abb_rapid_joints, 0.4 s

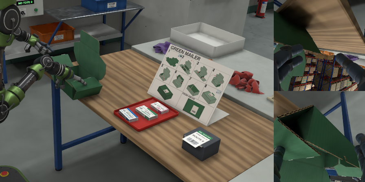R joints -24 -20 130 -35 -60 -98, 468 -95 857, 51 34 -79, -71 68 -16, 126, tips 0 -74 146, 12 74 147, -12 74 147. L joints 28 -4 113 35 -57 -141, 563 287 890, 56 -67 -48, 71 69 -15, 60, tips 0 39 146, 12 -38 147, -12 -38 146. Torso joints 564. Base. Camera -458 -1594 1748, 61 65 -46, 75 -65 7
T_ROB_R: MoveAbsJ [-23.5,-19.6,129.6,-35.1,-60.4,-98.1], vmax, fine, tool0;
T_ROB_R: g_MoveTo 126.1;
T_ROB_R: Set_thumb [0.0,-73.9,145.9];
T_ROB_R: Set_index [11.5,73.6,146.9];
T_ROB_R: Set_middle [-11.5,73.8,146.7];
T_ROB_L: MoveAbsJ [28.4,-3.5,112.9,35.1,-56.8,-140.7], vmax, fine, tool0;
T_ROB_L: g_MoveTo 59.7;
T_ROB_L: Set_thumb [0.0,38.9,145.7];
T_ROB_L: Set_index [11.5,-38.0,146.5];
T_ROB_L: Set_middle [-11.5,-37.9,146.4];
Set_torso [564.4];
Set_base [0.0,0.0,0.0];

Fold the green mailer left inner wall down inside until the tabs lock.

T_ROB_R: MoveAbsJ [-21.9,-19.6,129.1,-31.6,-59.8,-100.1], vmax, fine, tool0;
T_ROB_R: g_MoveTo 115.3;
T_ROB_R: Set_thumb [0.0,-61.1,150.0];
T_ROB_R: Set_index [11.5,72.6,146.2];
T_ROB_R: Set_middle [-11.5,73.0,146.8];
T_ROB_L: MoveAbsJ [25.1,-3.1,109.2,34.8,-51.1,-164.7], vmax, fine, tool0;
T_ROB_L: g_MoveTo 60.3;
T_ROB_L: Set_thumb [0.0,38.6,145.7];
T_ROB_L: Set_index [11.5,-38.3,146.6];
T_ROB_L: Set_middle [-11.5,-38.2,146.4];
Set_base [0.0,0.1,0.0];
